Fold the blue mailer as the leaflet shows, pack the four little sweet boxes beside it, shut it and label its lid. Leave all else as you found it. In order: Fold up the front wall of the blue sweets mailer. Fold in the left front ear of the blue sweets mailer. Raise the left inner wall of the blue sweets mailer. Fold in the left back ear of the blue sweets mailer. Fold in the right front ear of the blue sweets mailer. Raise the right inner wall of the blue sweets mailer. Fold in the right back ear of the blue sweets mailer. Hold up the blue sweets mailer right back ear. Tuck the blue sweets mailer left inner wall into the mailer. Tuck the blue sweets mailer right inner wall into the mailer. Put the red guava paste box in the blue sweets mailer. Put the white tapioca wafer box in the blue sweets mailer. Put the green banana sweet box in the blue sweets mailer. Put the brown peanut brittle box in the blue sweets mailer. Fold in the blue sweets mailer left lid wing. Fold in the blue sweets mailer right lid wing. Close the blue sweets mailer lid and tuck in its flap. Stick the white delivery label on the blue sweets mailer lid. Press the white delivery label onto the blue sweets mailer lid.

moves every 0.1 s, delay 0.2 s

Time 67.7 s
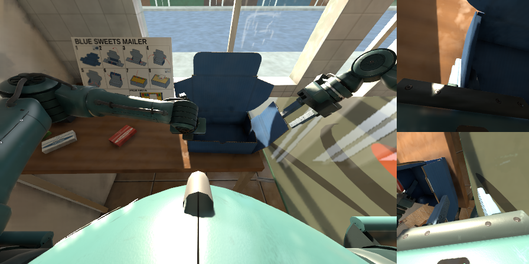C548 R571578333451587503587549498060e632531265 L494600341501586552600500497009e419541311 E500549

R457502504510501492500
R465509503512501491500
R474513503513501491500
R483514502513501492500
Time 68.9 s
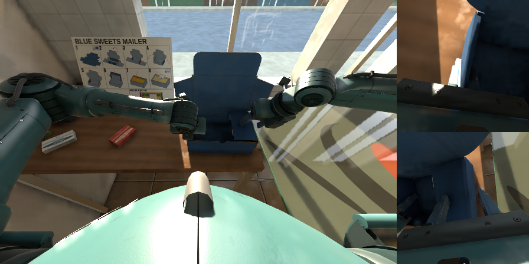C548 R548586335475589538597525506060e626527277 L494600341501586552600500497009e419541311 E500549

R500501500
R497501500499500498496
R496508502499502494500e490494515
R497517504499504490492e482493524
R498522506499505487500e479493528
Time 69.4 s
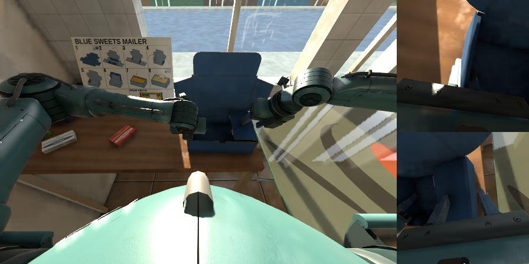C548 R547587335478590538598521505056e624526279 L494600342501586552600500497009e419541311 E500549

R500522507499506487489
R502520505500505489500
R505519501500503492490
R508517500500501496485 L500502501
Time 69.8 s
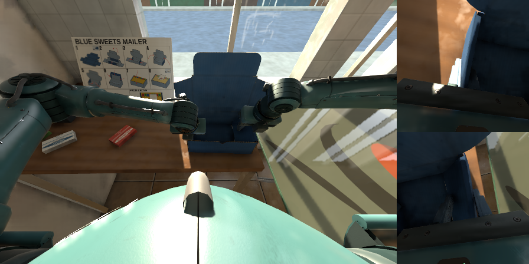C548 R547595337497592538600504498040e615524290 L494600342501586552600500497009e420541311 E500549

R508514499499500499490
R508511499499500500490
R508511499498500499490
R507511499498501498490
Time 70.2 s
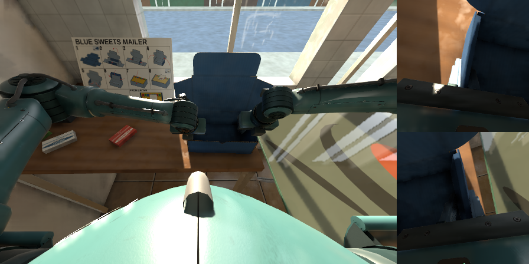C548 R549598338499592539600502497024e616526290 L495600342501586552600500497009e420541311 E500549

R506511499498501497490
R505511499498500497490
R504511499498500497491
R502511500499500498493
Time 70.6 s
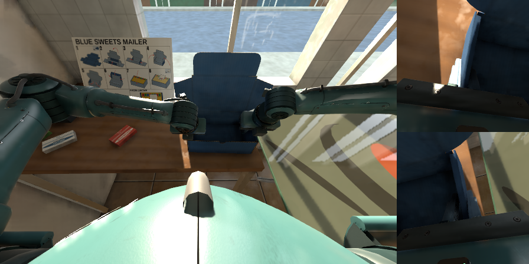C548 R550598338499592539600502496013e617526289 L494600342501586552600500497009e420541311 E500549

R500508500499499499495
R500507500499499500495
R500507500499500500500
hold
hold
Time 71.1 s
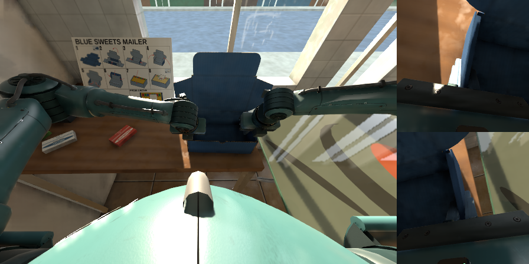C548 R550599338501592539600500497009e616526290 L494600342501586552600500497009e419541311 E500549

R504504500503500494510
R507502499508499489506
R506500500512499488500
R505500500511499490500e490497509
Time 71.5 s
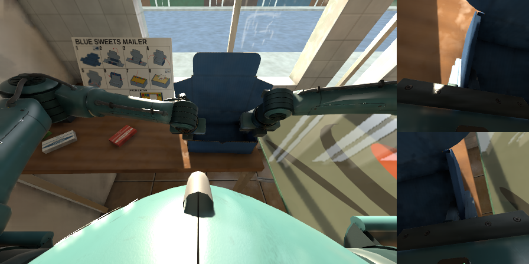C548 R551600337506591541600494497018e614526291 L494600341501586552600500497009e419541311 E500549

R505505501507500493500
R504511501
R504516500500501498497
R504519500499501498506
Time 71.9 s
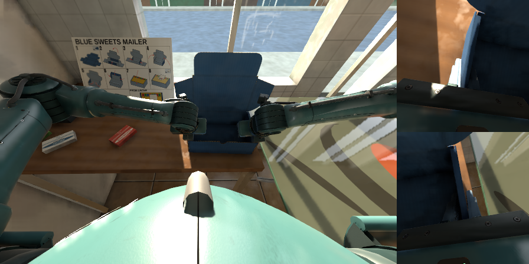C548 R552600337515583553599484497018e612526294 L495600342502586552600500497009e420541311 E500549

R504518499
R504517500499500497510
R504517500499501497503
hold
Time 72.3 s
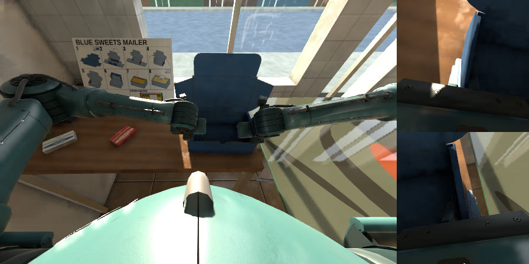C548 R552601338514583553599486497017e612527294 L495600342502586552600500497009e420541312 E500549

R504515501
hold
hold
hold
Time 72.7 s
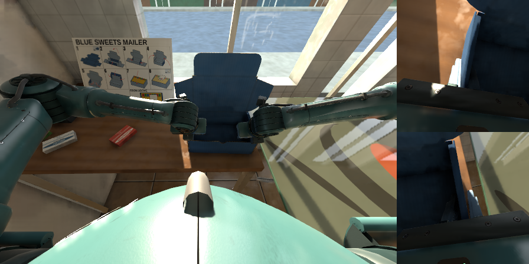C548 R552602337515585551599484498021e612526295 L495600342502586552600500497009e420541312 E500549

hold
R500502502503501505508 L497497502502499503519
R497489500503501511510 L496490500502499506521
R496473492504500509500 L498476492
R496462483503500504510e510483484 L500465482501501501516e500478501
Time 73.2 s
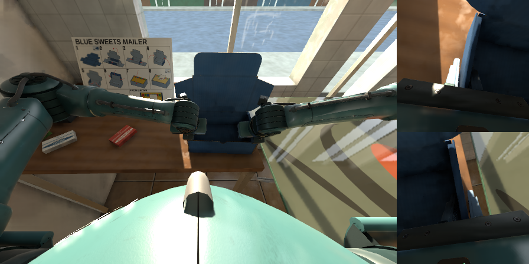C548 R551600336509586550600492497030e615526291 L494598341497585552600504498024e421540311 E500549

R499465481500500502500 L498466480498501499500e496479498
R502471483497501502500e510487484 L497472482495500497500e492484497
R503475485495500503500e511493482 L496476484494500497500
R507478485494500504500e513496478 L493479486494501497537
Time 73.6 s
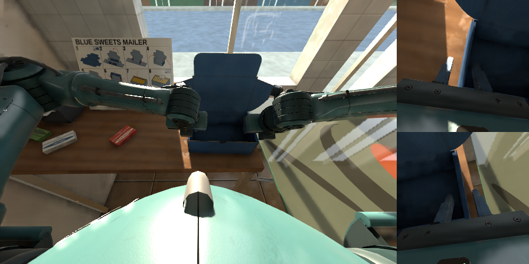C548 R551586329504586550600497497040e619521284 L493585334499586550600503497040e419532311 E500549

R524482486494502505500 L477486494492504499500
R542491487493504506500 L459497502490508502500
R551495487493504506500 L451503507489509503500
R553495487494504506500 L450503507490509503500
